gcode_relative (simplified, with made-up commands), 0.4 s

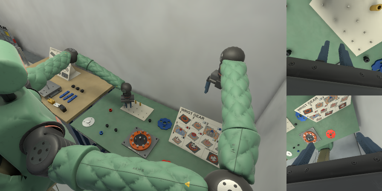R 780 -485 609, 0 0 -100, 0 -100 0, 110. L 712 175 112, 0 0 -100, 73 -68 0, 26. Base. Camera 122 -678 1159, 50 55 -67, 73 -69 -3

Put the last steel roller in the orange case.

T1 G91 G1 X0.1 Y-0.3 Z-0.2
T2 G91 G1 X22.2 Y84.8 Z-10.7
